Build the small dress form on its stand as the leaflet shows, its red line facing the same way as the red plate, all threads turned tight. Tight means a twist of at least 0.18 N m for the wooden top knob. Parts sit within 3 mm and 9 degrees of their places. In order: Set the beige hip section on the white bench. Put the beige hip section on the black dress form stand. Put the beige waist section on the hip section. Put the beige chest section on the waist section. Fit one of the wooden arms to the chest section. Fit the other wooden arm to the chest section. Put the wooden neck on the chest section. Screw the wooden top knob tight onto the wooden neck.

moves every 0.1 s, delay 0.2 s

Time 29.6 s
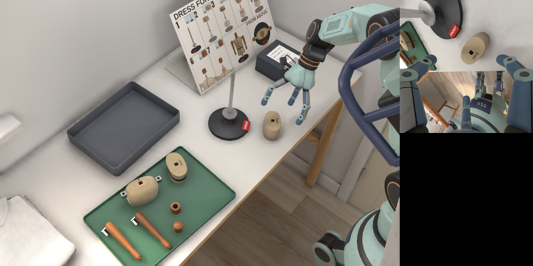C552 R571778493464588468593537498122t500431647i560535646m441534647e610666449

R502506499511490510500
R502505499512490510500
R502505499512490509500
R502506499513490508500
R501506499514490508500
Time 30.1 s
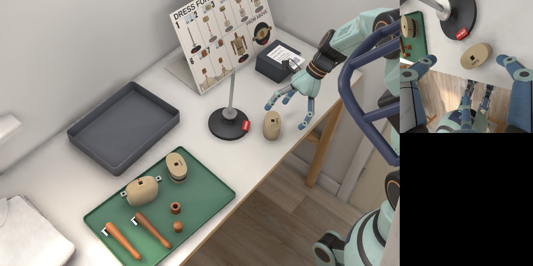C552 R572781493451585480580553529122t500431647i560535646m441534647e612664448

R501506499514490507500
R501506499514491506500
R501506499515491505500
R501505499516491504500
R501505499516492504500
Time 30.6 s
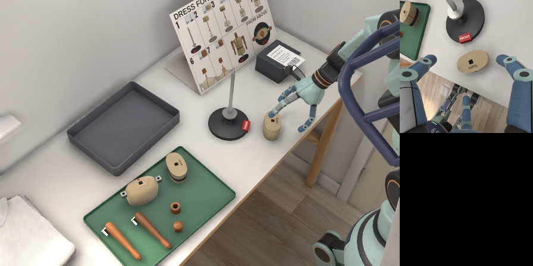C552 R572784493444582492567551554122t500431647i560535647m441534647e614663447

R500506499516492503500
R500506499516492502500
R500505499514493501500
R500503499508496500500
hold
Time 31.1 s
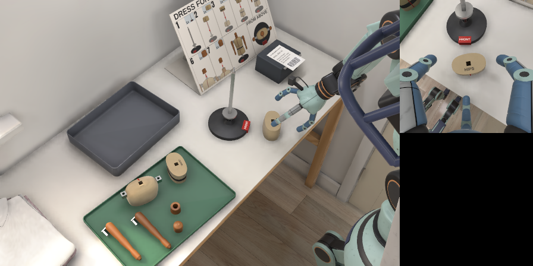C552 R572787493439579509553532578122t500431647i560535647m441534647e614662445

hold
Rt500498500i502501500m508495500
Rm518490502
Rm518490501
Rm516491501
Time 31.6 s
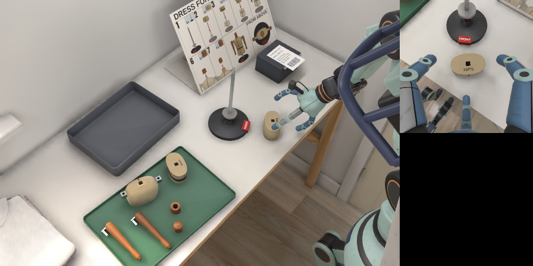C552 R572787493440579510553531579118t500430647i561535647m448530648e614662445

Rm514492500
Rm513493500
Rm513493500
Rm512493499
Rm512493498
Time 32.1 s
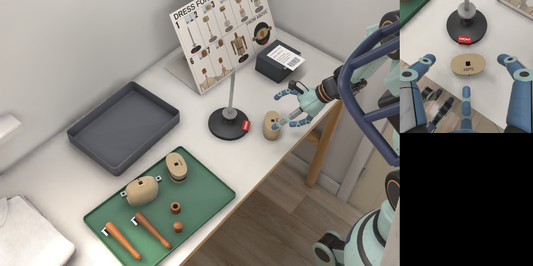C552 R572787493440579510553531579102t500429647i562536647m470517648e614662445

Rm509494498
Rt500499500m506496499
hold
Rt500499500
hold
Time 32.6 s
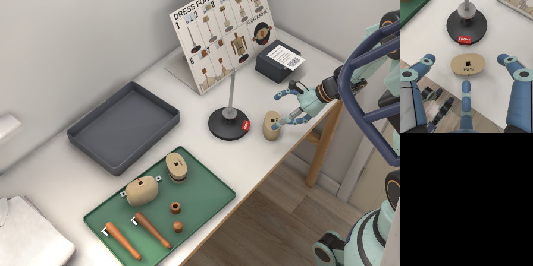C552 R572787493440579510553531579092t500428647i562536647m483509647e614662445

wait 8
R501508501t500498500
R501516502
R500521503
R500522502500501501500
R499518501
R498511500
